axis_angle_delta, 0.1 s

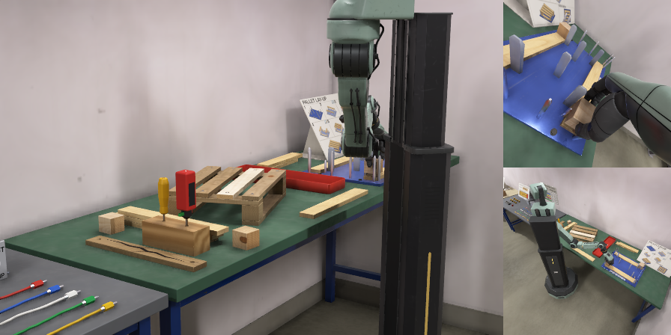R -220 -677 934, -1 1 -100, -69 -73 0, 49, tips 20 22 149, 31 91 150, 8 90 150, -13 52 68. Base. Camera 673 1958 1496, -15 -97 -21, -99 16 0

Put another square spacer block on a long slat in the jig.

position: 0.0 0.1 -1.0; rotation: -0.95 0.23 -0.21 0.2; gripper: 3.4; thumb: 0.2 3.0 -0.7; index: -0.1 -1.4 -0.3; middle: -0.1 -1.4 -0.4; ring: 0.0 -0.1 0.0
